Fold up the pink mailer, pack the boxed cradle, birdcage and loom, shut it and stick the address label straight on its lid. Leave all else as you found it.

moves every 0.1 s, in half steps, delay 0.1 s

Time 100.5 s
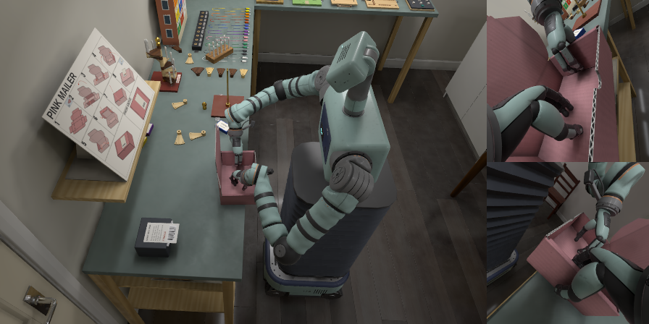C551 R502792493500600501503501400023t513524604i518559605m503560605e552754565 L504793459500600500573500431028t513481605i518439606m503442606e542761373

R501498501497500500500t501514495 L503504500i500503500
R503498503t501515495i499488497m500494498 L504508501t499499500
R503498503496500502500t501516495 L504514501i500502499m500500499
R504498504494500500500t502516495i500487497m500493499 L504518501t500498500
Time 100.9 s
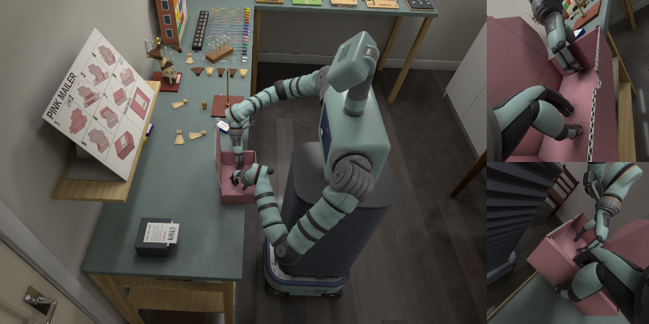C551 R503792493500600499503499400021t513525604i517558605m503559605e553754565 L504793459500600501573501431026t513480605i518442606m503442606e543762373

R503498506489500500500t502517494i500486496m501493498 L504520501i500502499
R502496504482500499500t503518494i500485496m501492498 L503520500t501498500
R502496504480500498500 Li500499500
R502496504482500499500t503520493i500483495m500491497
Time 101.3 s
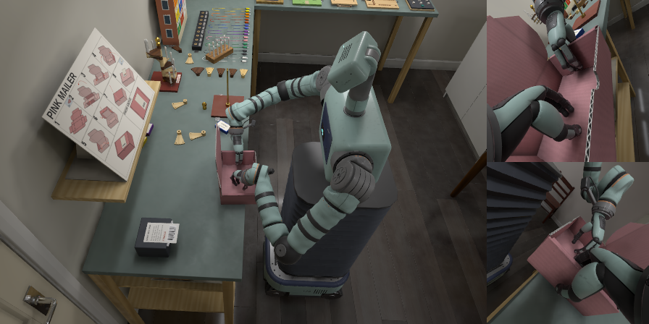C551 R503791493500599489502489401020t512525603i518557606m504558606e557756566 L505793460501600500573500431024t511479604i518444605m503442605e542761374

R501496501486500500500t503521492i499483494m500491497 Lt502498501m500500501
Rt504522491i499483494m500491497 Li500498501
Rt504523490 Lt503498500
Li500498501
